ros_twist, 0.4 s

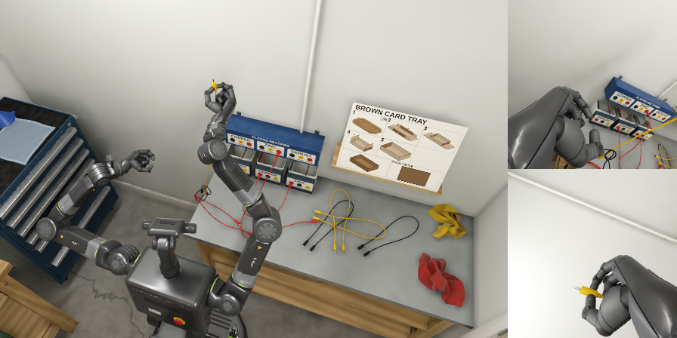R 507 -15 804, 60 72 34, 77 -64 0, 1, tips 19 35 106, 20 57 108, 7 45 63, -10 43 56, -22 42 50. L 429 261 372, 31 -85 -42, -94 -34 0, 10, tips 17 -29 107, 18 -65 108, 6 -43 74, -10 -40 66, -21 -39 60. Base. Camera -314 -444 1602, 56 20 -81, 33 -94 -1

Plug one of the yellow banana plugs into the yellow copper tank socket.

right_twist: {linear: {x: 0.001, y: -0.085, z: 0.053}, angular: {x: 0.00, y: 0.00, z: 0.00}}
right_gripper: {position: 0.000}
right_thumb: {thumb_x: 0.002, thumb_y: 0.000, thumb_z: 0.002}
right_index: {index_x: 0.000, index_y: 0.000, index_z: 0.000}
right_middle: {middle_x: 0.000, middle_y: 0.000, middle_z: 0.000}
right_ring: {ring_x: 0.000, ring_y: 0.000, ring_z: 0.000}
right_little: {little_x: 0.000, little_y: 0.000, little_z: 0.000}
left_twist: {linear: {x: 0.000, y: 0.000, z: 0.000}, angular: {x: 0.00, y: 0.00, z: 0.00}}
left_gripper: {position: 0.010}
left_thumb: {thumb_x: 0.000, thumb_y: 0.000, thumb_z: 0.000}
left_index: {index_x: 0.000, index_y: 0.000, index_z: 0.000}
left_middle: {middle_x: 0.000, middle_y: 0.000, middle_z: 0.000}
left_ring: {ring_x: 0.000, ring_y: 0.000, ring_z: 0.000}
left_little: {little_x: 0.000, little_y: 0.000, little_z: 0.000}
cmd_vel: {linear: {x: 0.000, y: 0.000}, angular: {z: 0.000}}
